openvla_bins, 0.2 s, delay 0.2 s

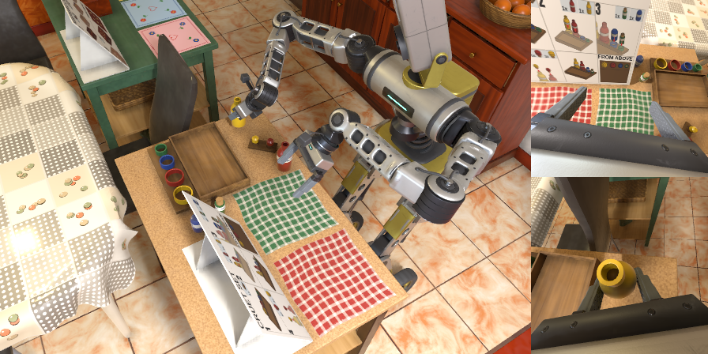R -97 -228 1583, -48 14 87, 67 -58 47, 51. L 65 -2 1189, -61 63 47, -31 -74 59, 110. Base. Camera 1181, 0 -63 -78

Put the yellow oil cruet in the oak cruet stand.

109 154 105 128 110 108 96 128 128 128 128 128 128 255 128 128 128
